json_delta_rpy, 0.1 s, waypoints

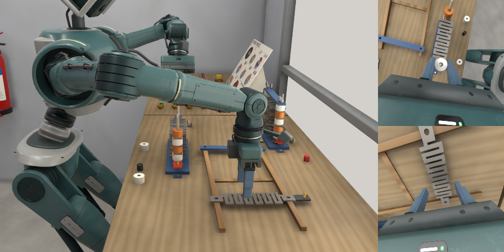R 497 -377 53, 0 0 -100, 2 -100 0, 66. L 333 -7 187, 0 -50 -87, -100 0 0, 29. Base. Camera 338 -1173 490, 3 94 -34, 100 -2 1

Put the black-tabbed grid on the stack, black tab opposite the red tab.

{"right": {"position": {"x": 0.0, "y": 0.0, "z": -17.4}, "rotation": {"roll": 0.1, "pitch": 0.2, "yaw": -0.3}}, "left": {"position": {"x": 3.6, "y": 0.0, "z": -6.2}, "rotation": {"roll": -0.1, "pitch": 2.7, "yaw": 0.0}, "grip": 0.00}, "base": {"forward": 0.1, "left": -0.3, "turn_left": 0.0}}
